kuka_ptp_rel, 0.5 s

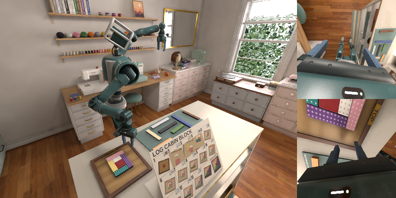R joints -56 3 78 116 -125 97 78, -64 -530 915, 0 0 -100, -68 73 0, 46. L joints 141 6 -132 48 -33 104 -151, 513 117 1385, 0 0 -100, 0 -100 0, 110. Torso joints 498. Base. Camera -212 -1173 1555, 37 81 -45, 91 -41 0

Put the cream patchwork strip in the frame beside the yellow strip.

R: PTP_REL {A1 0.53, A2 9.15, A3 -12.76, A4 8.94, A5 -1.82, A6 0.35, A7 -10.52}
